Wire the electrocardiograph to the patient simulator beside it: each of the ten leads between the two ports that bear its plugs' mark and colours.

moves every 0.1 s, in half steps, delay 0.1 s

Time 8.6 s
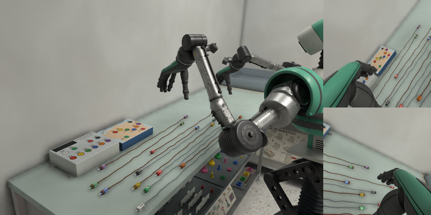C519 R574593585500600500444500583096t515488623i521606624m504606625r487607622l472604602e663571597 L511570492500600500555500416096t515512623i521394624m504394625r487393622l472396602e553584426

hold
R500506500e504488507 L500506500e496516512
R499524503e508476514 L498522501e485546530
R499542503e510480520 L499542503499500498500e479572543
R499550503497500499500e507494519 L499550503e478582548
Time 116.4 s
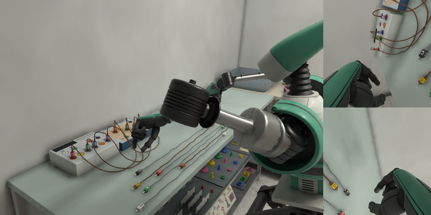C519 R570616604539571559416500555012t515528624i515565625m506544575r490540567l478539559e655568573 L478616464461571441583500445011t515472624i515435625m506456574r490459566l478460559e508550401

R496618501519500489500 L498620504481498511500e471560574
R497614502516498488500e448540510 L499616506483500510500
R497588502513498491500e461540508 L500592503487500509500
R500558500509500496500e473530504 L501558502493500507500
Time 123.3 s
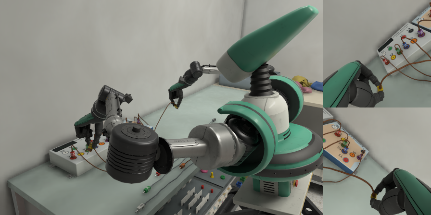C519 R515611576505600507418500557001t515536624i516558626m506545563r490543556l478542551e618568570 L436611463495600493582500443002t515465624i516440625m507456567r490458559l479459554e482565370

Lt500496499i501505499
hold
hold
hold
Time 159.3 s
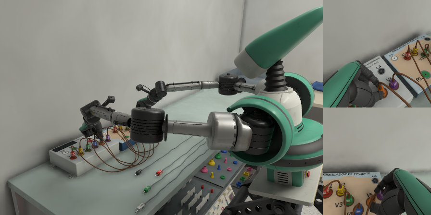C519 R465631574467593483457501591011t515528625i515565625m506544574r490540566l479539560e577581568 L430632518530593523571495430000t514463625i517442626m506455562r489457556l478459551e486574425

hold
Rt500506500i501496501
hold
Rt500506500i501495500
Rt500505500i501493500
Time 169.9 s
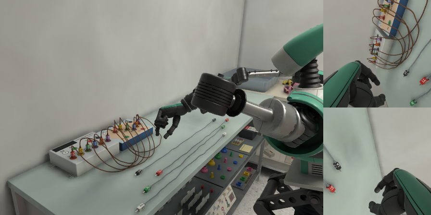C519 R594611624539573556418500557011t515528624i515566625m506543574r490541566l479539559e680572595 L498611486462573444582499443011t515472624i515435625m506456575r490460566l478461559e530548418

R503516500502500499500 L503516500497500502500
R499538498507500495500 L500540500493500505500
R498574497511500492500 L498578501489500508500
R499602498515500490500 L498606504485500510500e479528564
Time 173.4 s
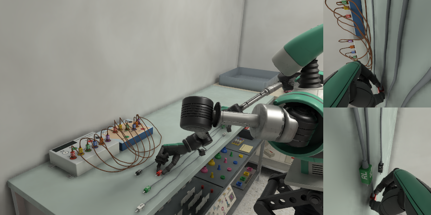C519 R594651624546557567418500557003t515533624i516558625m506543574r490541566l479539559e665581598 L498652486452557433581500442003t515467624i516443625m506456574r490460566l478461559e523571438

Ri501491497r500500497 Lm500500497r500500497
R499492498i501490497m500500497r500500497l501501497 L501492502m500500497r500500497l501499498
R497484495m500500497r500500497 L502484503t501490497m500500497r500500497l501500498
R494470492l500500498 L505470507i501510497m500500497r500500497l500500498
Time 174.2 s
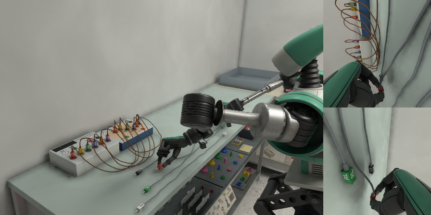C519 R590640620542565563417499556001t515535624i516558625m506544567r490540559l479540553e668576597 L498641488455565438581500442002t515466624i516443625m506456567r490460559l479460554e524564428

R446418462454502532500m500500497r500501498l500501498 L473416499548500467500
R445418463451500534500e509488496 L470416502549500466500m500500497r499499498l500499498e530490393
R446420465451500534500e510478498 L471416501548500467500e531496408
R447424466452500533500m500501498r500501499l500501499 L472420502548500467500e531506425
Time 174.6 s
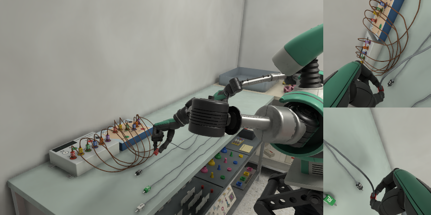C519 R578624611525590537418500557001t515535624i516558625m506544564r490541557l478541551e671572597 L493625490474590464582500442002t515466624i516443625m506456564r490459557l478459552e529562407

R451428468456500531500 L473426499544498469500m500499499r500498499l500499499e526510440
R462448473466500524500 L480444499534500476500e519510460
R474464484477502516500 L487462499521500485500e513502476
R488484494489500508500 L494484499510500493500e506500488
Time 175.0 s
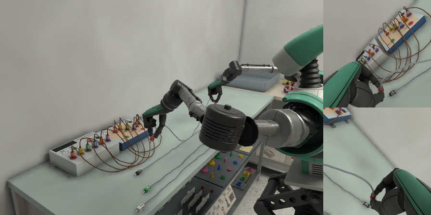C519 R568612604507599510418500557002t515535624i516558625m506545563r490542556l478542551e671569597 L489611491493599490582500442002t515466624i516443625m506455563r490457556l478458550e533564398

L498494501e500504497
Le498504501
hold
hold
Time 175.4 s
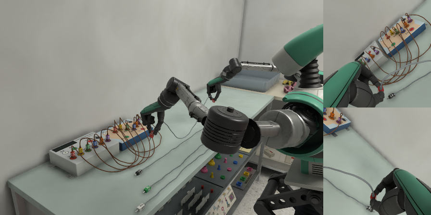C519 R567611604505600507418500557002t515535624i516558625m506545563r490542556l478542551e671569597 L489610491495600493582500443002t515466624i516443625m506455563r490457556l478458550e534564397

hold
L500500500
hold
hold
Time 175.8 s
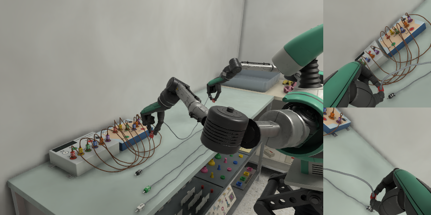C519 R567611604505600507418500557002t515535624i516558625m506545563r490542556l478542551e671569597 L489610491495600493582500443002t515466624i516443625m506455563r490457556l478458550e533564397

R502500499
hold
hold
R500500500 B502502500
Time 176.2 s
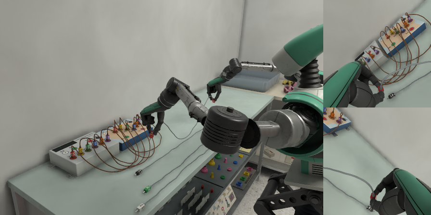C519 R568611604505600507418500557002t515535624i516558625m506545563r490542556l478542551e671569597 L489610491495600492582500443002t515466624i516443625m506455563r490457556l478458550e533564397

B507508500
B515518500
L493504497502500499500 B524527500
B530535500
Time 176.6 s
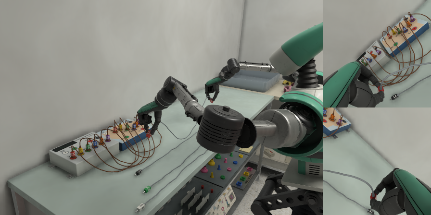C519 R561611602504600507418500557002t515535624i516558625m506545563r490542556l478542551e663569595 L482609489494600493582501443002t515466624i516443625m506455563r490457556l478458550e525564395

B534539500
B536541500
B535539500
B531535500
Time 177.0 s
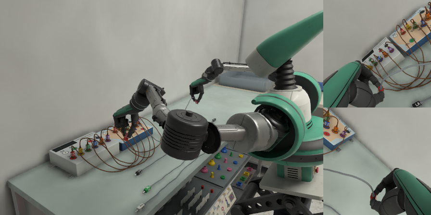C519 R538611596505600507418500557002t515535624i516558625m506545563r490542556l478542551e641569589 L459610484495600493582500443002t515466624i516443625m506455563r490457556l478458550e504564390

B525529500
B518521500
B510511500
hold
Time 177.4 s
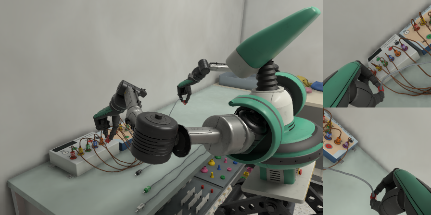C519 R525611593505600507418500557002t515535624i516558625m506545563r490542556l478542551e629569586 L446611480495600493582500443002t515466624i516443625m506455563r490457556l478458550e492564387

hold
hold
hold
hold
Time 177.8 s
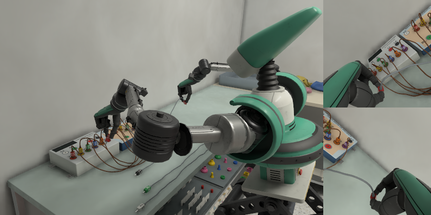C519 R527611594505600507418500557002t515535624i516558625m506545563r490542556l478542551e630569587 L448610481495600493582500443002t515466624i516443625m506455563r490457556l478458550e493564387

hold
hold
R491498491497500510500 L497496507510500500500
R476498476493500522500 L492498513522500500500
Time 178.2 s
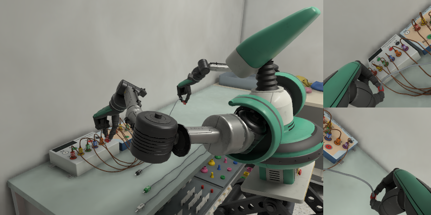C519 R526611593505600507418500557002t515535624i516558625m506545563r490542556l478542551e630569587 L447610481495600494582500443002t515466624i516443625m506455563r490457556l478458550e492564387

R452500456488500538500 L483500524540500501500
R432502438483498553500 L475502534556502503500
R421504426480498563500 L470504541567502502500
R418504421478498567500 L468504545570500502500
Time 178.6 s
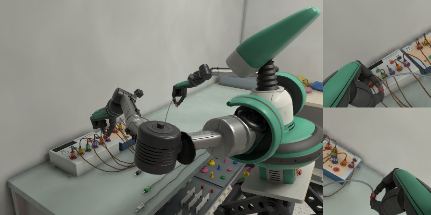C519 R512611581470595496422478558002t515535624i516558625m506545563r490542556l478542551e630573587 L443610490494595530581522446002t515466624i516443625m506455563r490457556l478458550e495570381

R421504426479498564500 L468504545567500502500t503490497
R425506431482498559500e465538505 L469504543561502504500
R424510443485498552500e449544504 L462506551554502504500
R419512457489496544500 L449510570545502505500
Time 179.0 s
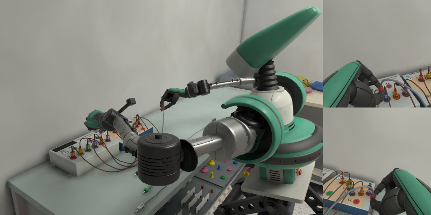C519 R495611566435574484435456561002t515535624i516558625m506545563r490542556l478542551e623581588 L436610501493574567581544460002t517466624i516443625m506455563r490457556l478458550e494576382

R418518477492498530500 L435520585530502501500e454546581
R421526499492500510500 L425528589511500495500
R438528512491502494500 L437524578498500490500t500490497
R464522515491502487500e459482497 L463518548491500487500
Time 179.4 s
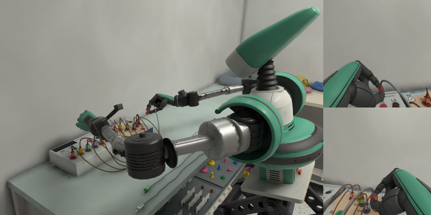C519 R478616564428566478439453564002t515535624i516558625m506545563r490542556l478542551e609588587 L422616518497566575582545464002t517466624i516443625m506455563r490457556l478458550e485579400

R485516510490500485500e476472500 L485512520490500485500
R493512507490500485500 L490508507489498484500
R492516506489502484500 L490514507489498484500
R490516510489502484500 L487512509488500486500
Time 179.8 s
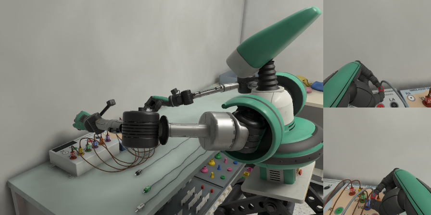C519 R476620565435571473434465567002t515535624i516558625m506545563r490542556l478542551e605583586 L420619521504572570586533461002t516466624i516443625m506455563r490457556l478458550e483566411

R489518508489500484500 L487510509490500485500e502440559
R490516507489500484500 L487504506490500485500e505456555
R490520510488500479500e471470493 L487516506485500481500e503478554
R485528510482500474500e463462489 L485528510482500474500e502496562
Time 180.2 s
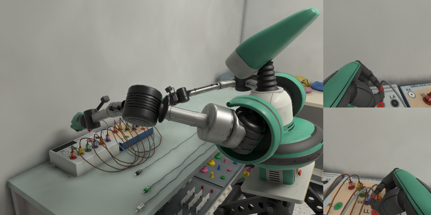C519 R474625567445577467431480569002t515535624i516558625m506545563r490542556l478542551e600579586 L417622522513576563589520458002t516466624i516443625m506455563r490457556l478458550e484558422

R484536511479500470500 L482542510481500469500e498518570
R490536510484500477500 L487542506487500478500
R495518503 L493524505493500490500
R502510499 L500508500
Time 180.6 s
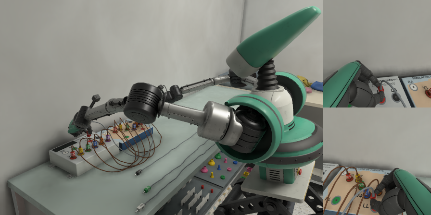C519 R472631569457580459429498570002t515535624i516558625m506545563r490542556l478542551e594575584 L415629523525579555590501457002t516466624i516443625m506455563r490457556l478458550e483561433

hold
R502498499
hold
hold
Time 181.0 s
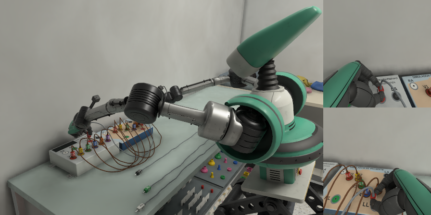C519 R472631568457580459429498570002t515535624i516558625m506545563r490542556l478542551e593575584 L415629523525579555590501457002t516466624i516443625m506455563r490457556l478458550e484561433

L500500500
R503498500
hold
R503498500
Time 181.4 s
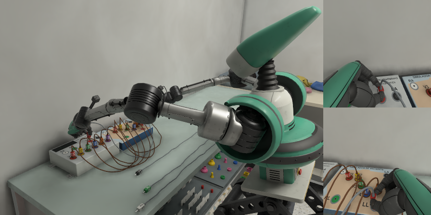C519 R472631568457580459429498570002t515535624i516558625m506545563r490542556l478542551e594575584 L415629523525579555590501457002t516466624i516443625m506455563r490457556l478458550e483561433

hold
hold
R504500499500500497500
R507502500501500494500
hold
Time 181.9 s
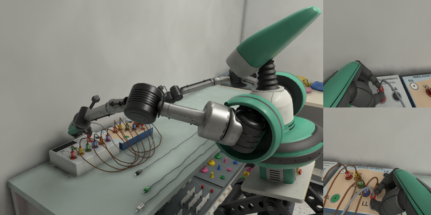C519 R473632568458581459429499570002t515535624i516558625m506545563r490542556l478542551e594575584 L415629523525579555590501457002t516466624i516443625m506455563r490457556l478458550e483561433

R503500500500500497500
hold
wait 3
L503498500
hold
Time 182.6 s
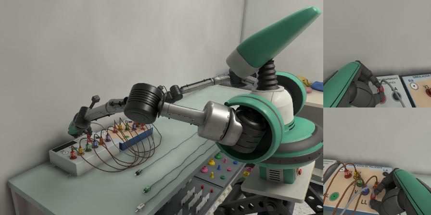C519 R474632569459582459429499570002t515535624i516558625m506545563r490542556l478542551e594574584 L415629523525579555590501457002t516466624i516443625m506455563r490457556l478458550e483561433

L503498500
hold
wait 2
L500500500500506500500
L500498500498512501500
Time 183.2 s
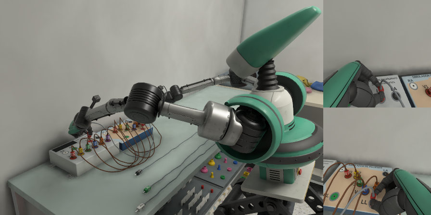C519 R474632569459582459429499570002t515535624i516558625m506545563r490542556l478542551e594574584 L416629523525579555590501457002t516466624i516443625m506455563r490457556l478458550e484561433

L500500500497520502500
L501498502497526502500
L501498502497528502500
L501498502500528503500
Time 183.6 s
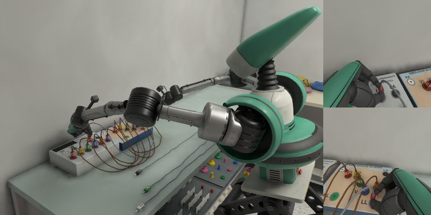C519 R474632569459582459429499570002t515535624i516558625m506545563r490542556l478542551e594574584 L416629523531581550584502446002t516466624i516443625m506455563r490457556l478458550e483565435

L501498502500524503500
L500500500498516501500
L500498500498508501500e499518513
Le497510500
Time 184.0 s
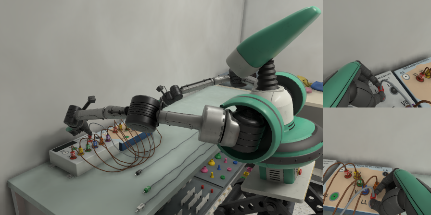C519 R474632569459582459429499570002t515535624i516558625m506545563r490542556l478542551e594574584 L416629523538582543573502432002t516466624i516443625m506455563r490457556l478458550e483573441

hold
hold
hold
R500500500500500503500 L503500500502500499500
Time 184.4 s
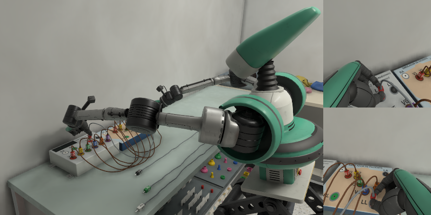C519 R474632569459582459429499570002t515535624i516558625m506545563r490542556l478542551e594574584 L416629523538582543573502431002t516466624i516443625m506455563r490457556l478458550e483574440

R499500498501500504500
R499502498 L501502502
R499504498 L500504500
R500508500 L500508500
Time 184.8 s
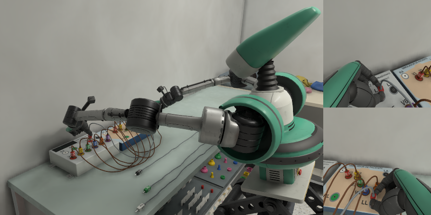C519 R473632568458581460429498570002t515535624i516558625m506545563r490542556l478542551e594575584 L416630523539581543573502431002t516466624i516443625m506455563r490457556l478458550e483574440

R502508499 L500508500
R502508499 L500506500
R502506499502500499500 L502504499498500501500
R499502498510502490500 L503502500491500509500
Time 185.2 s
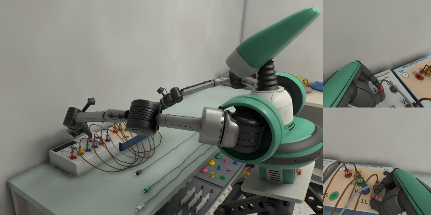C519 R473634568458581460429498570002t515535624i516558625m506545563r490542556l478542551e594576584 L416631523538582543573502431002t516466624i516443625m506455563r490457556l478458550e483575440

R498500497519502482500e473476490 L502500503483500517500
R495498496523500477500 L503498505476500522500e504460495
R496498498523500477500 L503498505476498522500
R498498497514500485500 L502498503485500513500
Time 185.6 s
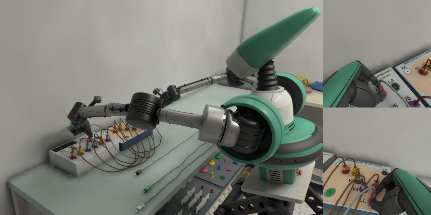C519 R473634568469591472429497570002t515535624i516558625m506545563r490542556l478542551e588571581 L416631524527591531573502431002t516466624i516443625m506455563r490457556l478458550e483568440

R500500500505502494500 L501500502495500506500
L500500500
hold
hold
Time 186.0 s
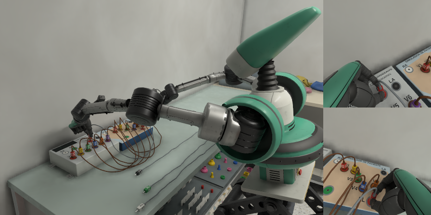C519 R473634568472593475429498571002t515535624i516558625m506545563r490542556l478542551e586570581 L416631524524593529573503431002t516466624i516443625m506455563r490457556l478458550e484566440

Rt502518494i503482493m500500501r499501501l501500501 Lt501483494i503518492m500501501r500501501l501500501
Rt504528488i506472486 Lt503473488i506528486
Rt504529487i506471485 Lt503471487i506529485
R500502500t504530487i506470485r500500499 L499500498t503470487r500499500
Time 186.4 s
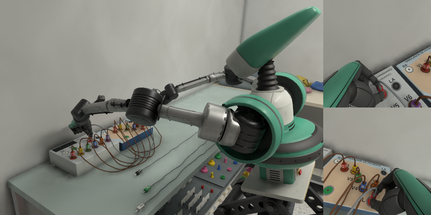C519 R473634568472593475429498571001t515535624i516557625m506545563r490543557l478542552e587570581 L416631524524593529573503431001t516465623i516444625m506456564r490458557l478458551e484566440

R500506500m500500499l500500499 L499504498m500499499
R502510499 L499508498i506529485
R502514499i506470484 L500514500
R500516500 L500516500
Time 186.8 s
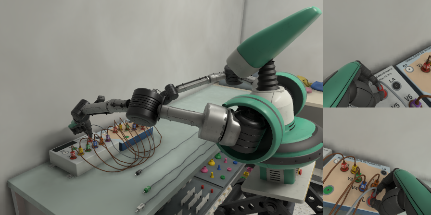C519 R473634568471592475429497571000t516536624i516557625m506545563r490543556l478542551e587571581 L416632523524593529573503431001t516465624i516443625m506455563r490457556l479458551e484567440

R498516501 L498514501
hold
R500510500
hold
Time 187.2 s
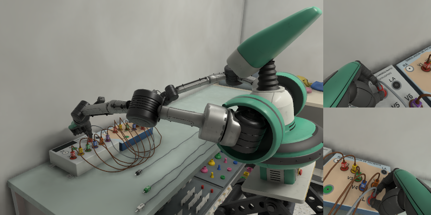C519 R473635568471592475429497571000t516536624i516557625m506545562r490543556l478542551e586571581 L416632523524592530573503432001t516465624i516443625m506455563r490457556l479458551e484568440

Rt504532484i506468482r500501500 Lt503469485i507531483r500500499
Rt504533483i507467481 Lt503467484i507533481
L500510500
R500512500i507466480
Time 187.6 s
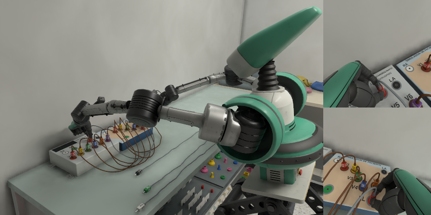C519 R473635568471592475429497571000t516536624i516557625m506545562r490543556l478542551e586571581 L416632523524592530573503431001t516465624i516443625m506455563r490457556l479458551e484568440

L500512500
R500516500 L500516500
R500520500 L500520500
R500524500 L500524500
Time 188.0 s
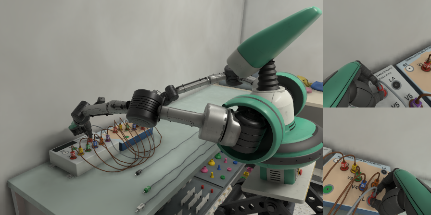C519 R473635568471592475429497571000t516536623i516557625m506545562r490543556l478542551e586572581 L416633523524592530573503432000t516464624i516443625m506455563r490457556l479458551e483568440

R500528500 L500528500
R500530500 L500530500
R502532499 L500528500
R502532499
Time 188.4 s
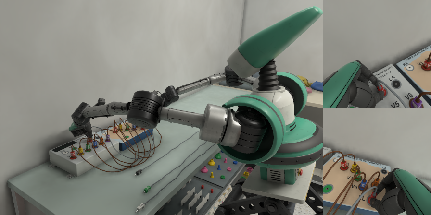C519 R474637568470592475430496571000t516536623i516557625m506545562r490543556l478542551e586573581 L416634523523592530573504432000t516464623i516443625m506455563r490457556l479458551e483569440

hold
hold
R500514500 L500514500
R499506498t502526489i505473487 L500506500t502475489i505526487
R499504498t501509497i502490497 L500504500t500491497i501510496
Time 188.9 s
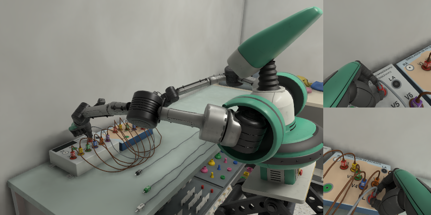C519 R474637568471592475430497571000t516536623i516557625m506545562r490543556l478542551e587572581 L416634523524592530573503432000t516464623i516443625m506455563r490457556l479458551e483568440

Rt500499500i500501500 Lt500501500i500499500
R502504499t500499500 L502504499t500501500i500499500
Rt500499500i499501500 Lt500502500i500499500
Rt500498500i499501500 Lt500502500i500499500
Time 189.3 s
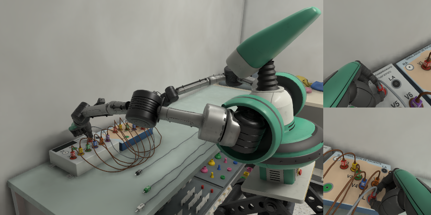C519 R474637568472593475429497571003t516534624i516560626m506545562r490543556l478542551e587572581 L416634523524593529573503431004t516466624i516440625m506455563r490457556l479458551e483568439

Rt500495500i499505500m500500502r500499501l500499501 Lt500505500i500496500m500500502r500501501l500501501
Rt499494500i499506499r500500503 Li499494500m500499504r500500503l500502504
Rt499496500m500499507r500499505l501498505 Lt499503501m500501505r500502506l500501503
Ri500502500m500497506r500497505l501499504 Li499498500m500502507r500501503l501502504
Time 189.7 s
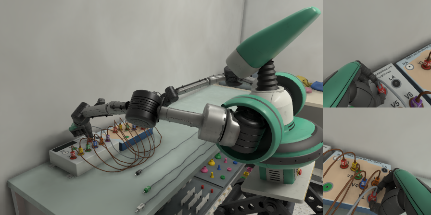C519 R474637568472593475429498571010t516529624i515564625m506545564r490543558l478541552e587572581 L416634523524593529573503431010t516471624i515436625m507454565r490457558l478460553e483568439

Rm500499507r500498506l501499506 L500500500m500501505r500503504l501501504
R500498500m500501504r500500503 Lr500502504l500501504
Rt500500501m500501504r500501503l500499504 L500498500m500500502
Rr500500502l500500502 Lm500500502l500500502
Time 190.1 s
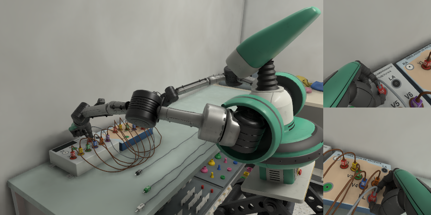C519 R474637568472593475429498571012t515528624i515566626m506544572r490541564l479539558e587572581 L416634523524593529573503431011t515471625i515435625m507456571r490461564l478461558e483568440

R500496500l500500501 L500496500r500499502
R501486502m500500501e503490500 L499486498m500500502
R505472504e506480501 L497472495
R512450506 L495450489
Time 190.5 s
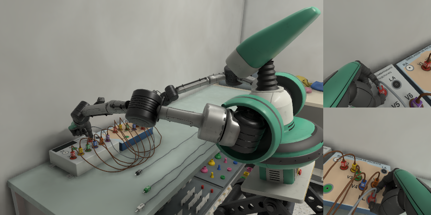C519 R474634569472593475429498571011t515528625i515566626m506543574r490541566l478539559e587570581 L416631523524593529573503431011t515471625i515435625m507456573r490460566l479461559e484566439

R521430512503498498500 L494430487
R549430529514496488500 L495432489
R578444545524496478500e554456511 L494446492
R601462557531494471500e564458511 L498466497
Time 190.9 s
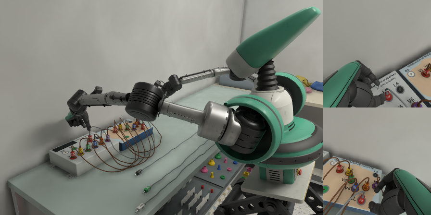C519 R484621575479596483428496569011t515528625i515566626m506543574r490541566l478539559e595563583 L414619521524593529573503431011t515471625i515435625m507456574r490460566l479461559e484561438

R613476560536494468500e569468508 L500480500
R620482563539494465500e569478508 L500486500
R620484563540494462500e568486506 L500488500
R620486563540492462500e568490503 L500486500
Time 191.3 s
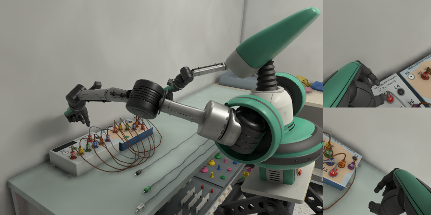C519 R508617588501600509424495565011t515528625i515566626m506543574r490541566l478539559e610558585 L414615521524593529573502431011t515471625i515435625m507456574r490460566l479461559e485559438

R620486563540492462500e572492501 L500486500
R622488563540494463500 L502486499
R620488563541494464500 L502486499
R617492562541494464500e573538500 L500488500
